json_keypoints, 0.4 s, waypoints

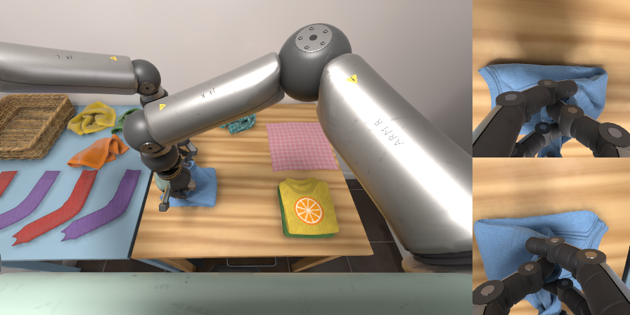R 398 176 889, 11 6 -99, 0 100 6, 0, tips 0 -6 141, 23 -14 139, 0 12 149, -23 -6 143. L 512 178 888, -12 -14 -98, 3 -99 14, 0, tips 0 4 140, 23 14 139, 0 -11 149, -23 13 139. Base. Head 0 54. Camera 129 2 1444, 58 0 -82, 0 -100 0
{"right": {"points": [383.9, 168.8, 1007.7, 397.7, 166.3, 888.1, 397.7, 186.2, 889.3], "thumb": [0.0, -5.5, 141.2], "index": [23.0, -13.9, 139.3], "middle": [0.0, 11.6, 149.4], "ring": [-23.0, -6.4, 143.0]}, "left": {"points": [526.8, 195.1, 1005.5, 512.7, 167.9, 889.0, 512.1, 187.7, 886.2], "thumb": [0.0, 4.2, 139.7], "index": [23.0, 14.1, 138.7], "middle": [0.0, -10.7, 149.4], "ring": [-23.0, 12.8, 139.3]}, "base": [0.0, 0.0, 0.000], "head": [0.001, 0.950]}

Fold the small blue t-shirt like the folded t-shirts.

{"right": {"points": [383.0, 190.4, 976.6, 396.7, 188.8, 857.0, 396.7, 208.8, 858.4], "thumb": [0.0, 13.2, 128.7], "index": [23.0, -13.1, 139.3], "middle": [0.0, -12.9, 138.1], "ring": [-23.0, -13.5, 138.1]}, "left": {"points": [528.5, 221.1, 974.6, 513.8, 191.7, 858.7, 513.3, 211.4, 855.5], "thumb": [0.0, -11.0, 130.4], "index": [23.0, 14.0, 138.7], "middle": [0.0, 13.5, 137.7], "ring": [-23.0, 13.8, 138.6]}, "base": [-0.1, 0.0, 0.000], "head": [0.003, 0.950]}
